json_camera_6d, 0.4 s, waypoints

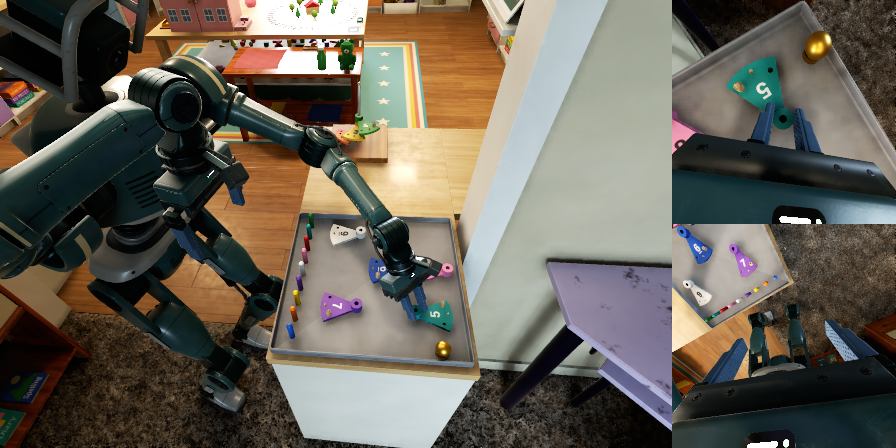R -186 -1 570, 4 68 74, -35 70 -62, 110. L 190 202 850, 35 86 37, -77 49 -41, 27. Base. Camera 801, -4 -68 -74
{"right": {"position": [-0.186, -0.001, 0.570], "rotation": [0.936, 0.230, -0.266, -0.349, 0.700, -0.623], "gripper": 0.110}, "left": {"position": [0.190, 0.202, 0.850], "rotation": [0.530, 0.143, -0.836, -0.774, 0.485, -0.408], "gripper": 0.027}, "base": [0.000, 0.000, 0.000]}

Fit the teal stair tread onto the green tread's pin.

{"right": {"position": [-0.186, -0.001, 0.570], "rotation": [0.936, 0.230, -0.266, -0.349, 0.700, -0.623], "gripper": 0.110}, "left": {"position": [0.186, 0.152, 0.812], "rotation": [0.527, 0.144, -0.837, -0.776, 0.483, -0.405], "gripper": 0.001}, "base": [0.000, 0.000, 0.000]}
